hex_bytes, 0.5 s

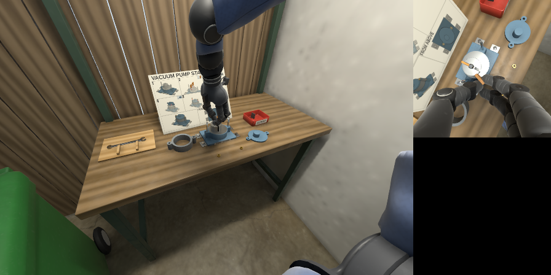R 40 331 534, 12 96 24, 70 9 -70, 0, tips 0 -9 176, 15 9 178, -15 5 176. Base. Head -13 39. Camera 474, 0 63 78, 100 0 0

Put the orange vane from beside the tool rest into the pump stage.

7BE8A5A6F8047EE788FFF800800800800800800800800800800800800800800
